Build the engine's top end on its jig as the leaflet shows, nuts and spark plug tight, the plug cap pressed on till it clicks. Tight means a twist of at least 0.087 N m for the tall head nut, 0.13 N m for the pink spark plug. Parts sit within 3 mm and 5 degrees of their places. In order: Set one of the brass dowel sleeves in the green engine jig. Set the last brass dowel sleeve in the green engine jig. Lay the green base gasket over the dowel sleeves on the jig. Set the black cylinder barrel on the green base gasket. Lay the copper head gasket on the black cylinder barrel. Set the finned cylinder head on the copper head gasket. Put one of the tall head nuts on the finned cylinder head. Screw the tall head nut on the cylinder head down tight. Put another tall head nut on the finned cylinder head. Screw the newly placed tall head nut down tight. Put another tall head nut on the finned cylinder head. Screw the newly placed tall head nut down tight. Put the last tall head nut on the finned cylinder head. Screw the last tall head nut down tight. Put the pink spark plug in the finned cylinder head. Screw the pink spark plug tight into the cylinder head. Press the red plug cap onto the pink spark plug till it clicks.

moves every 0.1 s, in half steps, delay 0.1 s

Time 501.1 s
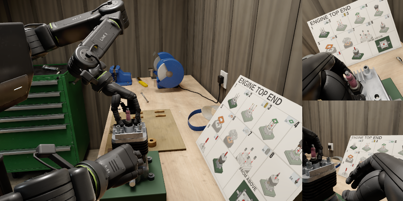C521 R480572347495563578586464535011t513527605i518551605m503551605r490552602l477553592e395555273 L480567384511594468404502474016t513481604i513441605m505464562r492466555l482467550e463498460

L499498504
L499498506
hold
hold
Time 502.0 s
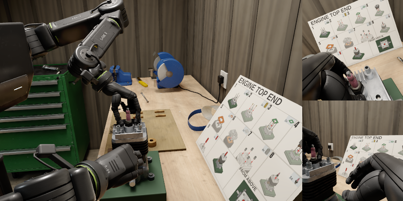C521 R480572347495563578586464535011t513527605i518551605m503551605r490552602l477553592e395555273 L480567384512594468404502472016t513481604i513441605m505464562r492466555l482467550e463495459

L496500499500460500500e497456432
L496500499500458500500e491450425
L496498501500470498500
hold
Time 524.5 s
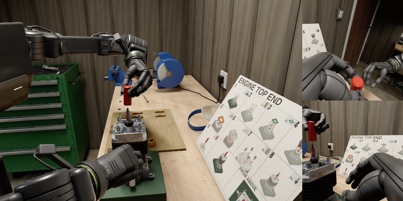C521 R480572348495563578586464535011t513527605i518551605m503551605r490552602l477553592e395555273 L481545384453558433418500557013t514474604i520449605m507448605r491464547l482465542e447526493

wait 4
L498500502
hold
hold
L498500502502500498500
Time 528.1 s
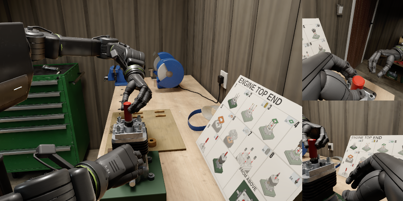C521 R480572347495563578586464535011t513527605i518551605m503551605r490552602l477553592e395555273 L481557384457564436418503557013t516474604i520449605m509448605r491464547l482465542e447530493

hold
hold
L498498502
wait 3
Lt500474489i498510496
Lt500489497i499504499m498506498
Lt500501500i500499500m500499500
Lt500501500i500499500
Lt500501500i500499500m501498500
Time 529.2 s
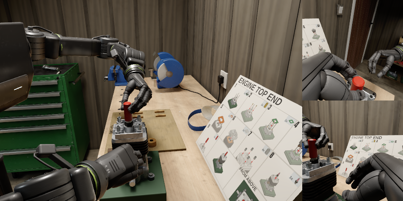C521 R480572348495563578586464535011t513527605i518551605m503551605r490552602l477553592e395555273 L481557384457564436418503557018t515477605i521447605m509446605r491464547l482465542e447530493

Lt500501500i500498500m501498500
Lt500504500i500496500m501496500
Lt499508500i500490500m500491500r500500503l500501501
Lt498506500i500493500m498493500r500502505l501502504
Li499496500r500501503l501503504
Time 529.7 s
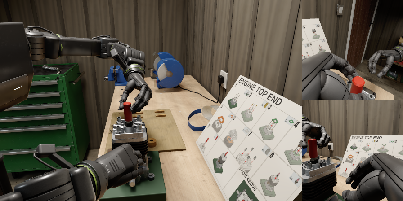C521 R480572348495563578586464535011t513527605i518551605m503551605r490552602l477553592e395555273 L481557384457564436418503557032t514483605i521438605m509438605r491465550l482466544e447530493

Lm497499500r500501504l500501505
Lr500501504l500500503
L498498502t499500500l500500502
L504480511m499500500l500500501
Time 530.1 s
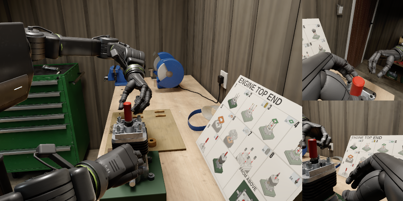C521 R480572348495563578586464535011t513527605i518551605m503551605r490552602l477553592e395555273 L481557384457564436418503557034t513484605i520438605m506437605r491466554l482467549e447530493

L513454525r500500501l500500501
L523434539
L526428544l501500501
L525428546
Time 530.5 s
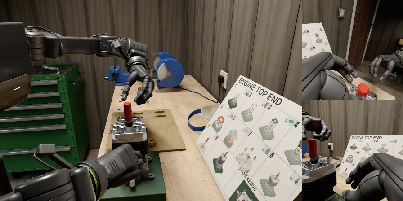C521 R480572348495563578586464535011t513527605i518551605m503551605r490552602l477553592e395555273 L484548389458564436418503557034t513484605i520438605m505437605r491466555l482467550e445527496

L526428544
L528428544
L526428542
L521438537
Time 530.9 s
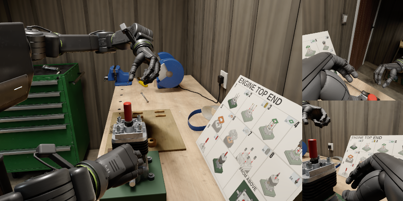C521 R480572348495563578586464535011t513527605i518551605m503551605r490552602l477553592e395555273 L489536397458564436418503557034t513484605i520438605m505437605r491466555l482467550e444524497

L516452530
L509470518
hold
L500494502
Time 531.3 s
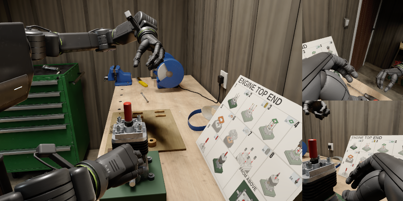C521 R480572348495563578586464535011t513527605i518551605m503551605r490552602l477553592e395555273 L491530400457564436418503557034t513484605i520438605m505437605r491466555l482467550e443522498

hold
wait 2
R480480480t500496500i500504500m500505500r500504500l500504500
R462460458t500490500i500510500m500510500r500510500l500510500
R447442440t500485500i500515500m500515500r500513500l500513500
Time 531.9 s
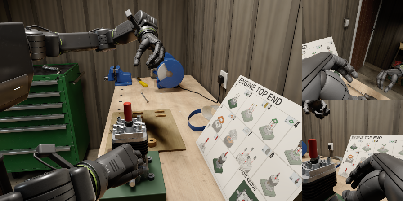C521 R479571346495563578587464534015t513525605i518553605m503554605r490554602l477555592e393553271 L491530400457564436418503557034t513484605i520438605m505437605r491466555l482467550e444522498

R443438438t500485500i500515500m500515500r500515500l500513500
R450448445i500510500l501508500
R463460460
R478478477l500503500
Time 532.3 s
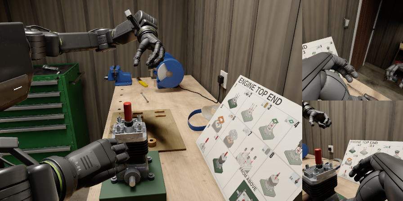C521 R470562336496563578587463534047t513510605i518569605m503570605r489570602l477570592e383545266 L491530400457564436418503557034t513484605i520438605m505437605r491466555l482467550e444522498

R490488490t500499500
hold
hold
hold
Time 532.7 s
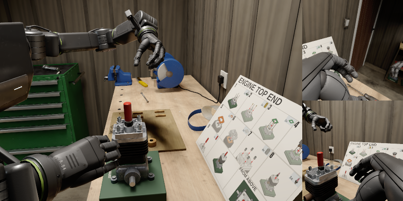C521 R469560334495563578586464535049t512508605i518570605m503571605r489571602l477573592e382543265 L491530400457564436418503557034t513484605i520438605m505437605r491466555l482467550e444522498

hold
hold
hold
hold
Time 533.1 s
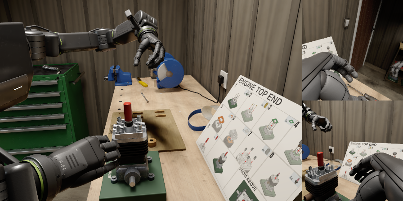C521 R469560334495563578586464535049t512508605i518570605m503571605r489571602l477573592e382543265 L491530400457564436418503557034t513484605i520438605m505437605r491466555l482467550e444522498

hold
hold
hold
